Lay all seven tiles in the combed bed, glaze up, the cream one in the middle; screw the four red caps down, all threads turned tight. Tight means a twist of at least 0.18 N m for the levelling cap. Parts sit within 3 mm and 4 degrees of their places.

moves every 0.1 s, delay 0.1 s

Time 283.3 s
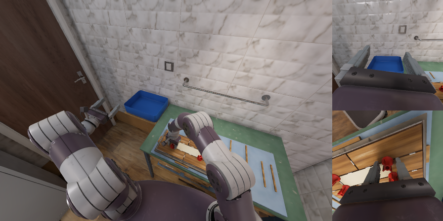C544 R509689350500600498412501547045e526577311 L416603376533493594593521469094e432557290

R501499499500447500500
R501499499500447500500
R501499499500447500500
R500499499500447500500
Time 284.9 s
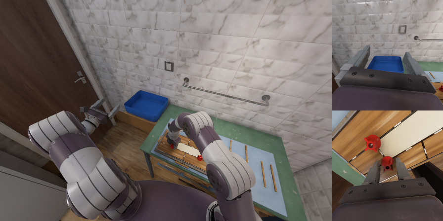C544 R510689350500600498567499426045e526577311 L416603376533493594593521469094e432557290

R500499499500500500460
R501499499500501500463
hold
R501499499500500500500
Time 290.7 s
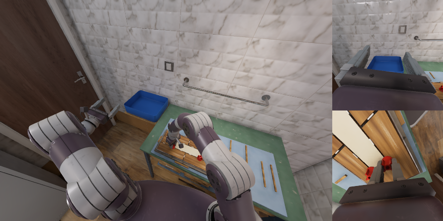C544 R510690350500600498423499436026e526578312 L416603376533493594593521469094e432557290

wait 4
R501499499500520500500
R501499499500540500500
R501500499500546500500
R501500499500546500500
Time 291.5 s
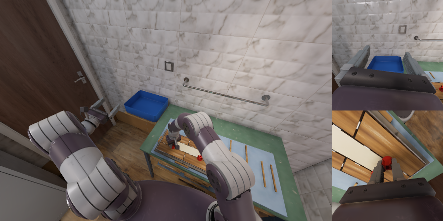C544 R510690350500600498403500477026e526578312 L416603376533493594593521469094e432557290

R501500499500547500500
R501500499500547500500
R501500499500547500500
R501500499500545500500
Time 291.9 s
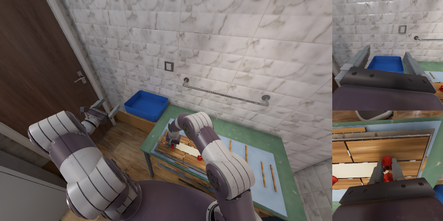C544 R510690350500600498407501538026e526578312 L416603376533493594593521469094e432557291

R501499499500536500500
R501499499500525500500
R501499499500513500500
hold
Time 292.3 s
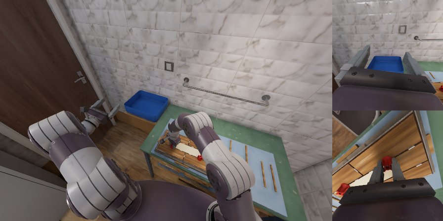C544 R510690350500600498435501576026e526578312 L416603376533493594593521469094e432557290

hold
R501499499500501500520
hold
hold
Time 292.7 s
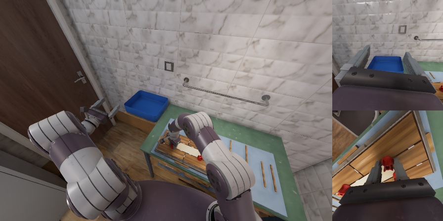C544 R510690350500600498436501576046e526578312 L416603376533493594593521469094e432557290

hold
R500497499
R500486498
R501473498500500500540
R503460494500500500540
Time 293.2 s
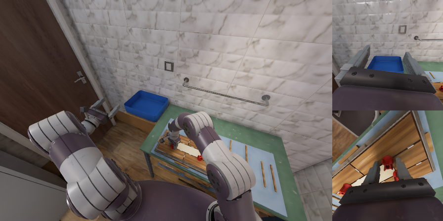C544 R509688350500600498436501577046e526576311 L416603376533493594593521469094e432557290

R505453488500500500540
R510463474500500500540e508464477 Le500501500
R514479462499500499540
R513491465499500499531
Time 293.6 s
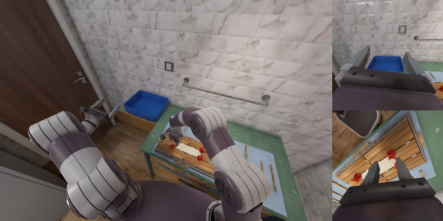C544 R512671342500600499436500577078e531559300 L416604376534493594593521468094e432558290

R510498474
R506500486
hold
hold
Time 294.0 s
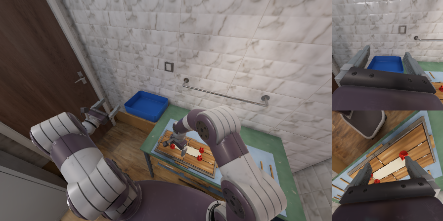C544 R516670334500600499436501577094e532557296 L416604376533493594593521469094e432558291

hold
hold
hold
hold
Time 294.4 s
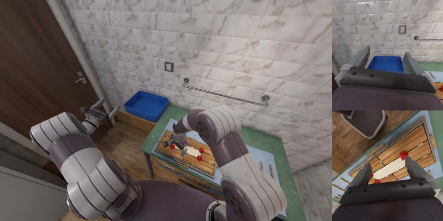C544 R516670333500600498436502577094e532557296 L416604376533493594593521469094e432558291

hold
hold
hold
hold
